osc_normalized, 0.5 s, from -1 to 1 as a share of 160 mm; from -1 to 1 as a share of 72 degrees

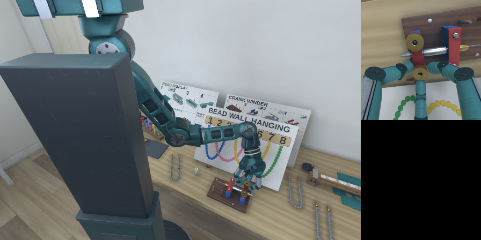R 89 -454 80, 0 1 -100, 88 47 1, 28, tips 0 -23 153, 19 11 152, -19 11 152. Base. Camera -426 -240 738, 83 10 -56, 10 -99 -3

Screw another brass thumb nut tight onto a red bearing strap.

[-0.001, 0.000, 0.004, 0.001, 0.005, 0.638, 0.75, 0.000, 0.010, -0.003, -0.035, -0.020, 0.001, 0.037, -0.024, 0.000, 0.000, 0.000, 0.000]
